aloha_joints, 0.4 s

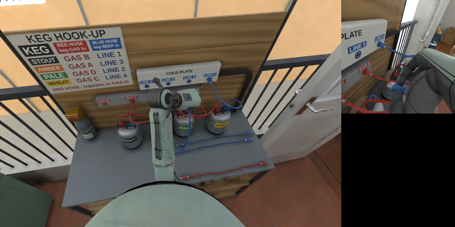R joints 0 19 120 -39 -100 63, 635 -131 368, 41 -6 -91, 20 -97 15, 5, tips 22 39 129, 24 72 131, 8 54 75, -14 51 67. Torso joints 698. Base. Camera 106 -7 953, 63 -5 -78, -9 -100 0
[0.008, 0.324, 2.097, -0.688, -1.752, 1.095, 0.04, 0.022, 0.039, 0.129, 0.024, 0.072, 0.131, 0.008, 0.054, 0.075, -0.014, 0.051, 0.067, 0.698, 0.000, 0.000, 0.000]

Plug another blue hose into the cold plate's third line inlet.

[0.100, 0.522, 1.795, -0.620, -1.784, 1.250, 0.00, 0.025, 0.052, 0.123, 0.026, 0.060, 0.125, 0.008, 0.053, 0.075, -0.014, 0.051, 0.067, 0.698, 0.000, 0.000, 0.000]
